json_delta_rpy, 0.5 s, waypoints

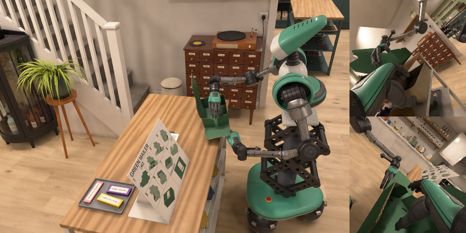R 453 77 888, -5 27 -96, -16 95 27, 96, tips 15 -11 123, 21 104 124, 4 105 126, -12 105 122, -28 103 103. L 345 177 764, 29 -59 -75, -26 71 -65, 56, tips 15 -11 124, 21 -83 126, 4 -83 126, -13 -83 122, -28 -84 110. Base. Camera 248 1603 1884, 25 -80 -55, -96 -26 -6

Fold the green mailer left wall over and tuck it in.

{"right": {"position": {"x": -2.3, "y": 11.3, "z": -3.3}, "rotation": {"roll": 1.0, "pitch": 0.2, "yaw": 0.0}, "thumb": {"thumb_x": 0.1, "thumb_y": 0.8, "thumb_z": 0.2}, "index": {"index_x": -0.1, "index_y": -0.2, "index_z": 0.2}, "middle": {"middle_x": 0.0, "middle_y": 0.4, "middle_z": -0.3}, "ring": {"ring_x": 0.1, "ring_y": 0.0, "ring_z": 0.0}, "little": {"little_x": 0.0, "little_y": 0.1, "little_z": 0.0}}, "left": {"position": {"x": 0.0, "y": 0.2, "z": -3.8}, "thumb": {"thumb_x": 0.1, "thumb_y": -0.1, "thumb_z": 0.0}, "index": {"index_x": 0.0, "index_y": -0.1, "index_z": 0.0}, "middle": {"middle_x": 0.0, "middle_y": 0.1, "middle_z": 0.0}, "ring": {"ring_x": -0.4, "ring_y": 0.7, "ring_z": -0.1}}, "base": {"forward": 0.1, "left": -0.1, "turn_left": 0.0}}
